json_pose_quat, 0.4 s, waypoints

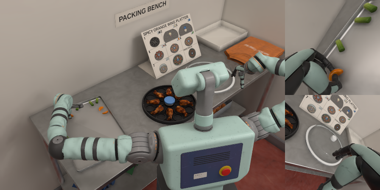R 424 -331 191, 0 0 -100, 100 0 0, 81, tips 13 -10 103, 18 89 104, 3 90 105. L 536 542 5, -7 0 -100, -98 -19 7, 1, tips 15 -28 90, 16 -47 91, 5 -37 54. Base. Camera -511 337 1024, 74 -14 -66, -20 -98 -1
{"right": {"position": [0.424, -0.331, 0.191], "rotation": [0.001, 0.707, 0.707, -0.001], "gripper": 0.081, "thumb": [0.013, -0.010, 0.103], "index": [0.018, 0.089, 0.104], "middle": [0.003, 0.090, 0.105]}, "left": {"position": [0.536, 0.542, 0.005], "rotation": [0.023, 0.771, -0.636, -0.027], "gripper": 0.001, "thumb": [0.015, -0.028, 0.090], "index": [0.016, -0.047, 0.091], "middle": [0.005, -0.037, 0.054]}, "base": [0.000, 0.000, 0.000]}

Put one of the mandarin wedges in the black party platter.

{"right": {"position": [0.423, -0.331, 0.191]}, "left": {"position": [0.538, 0.520, 0.033], "rotation": [0.022, 0.735, -0.678, -0.027], "thumb": [0.016, -0.033, 0.088], "index": [0.016, -0.044, 0.089]}}
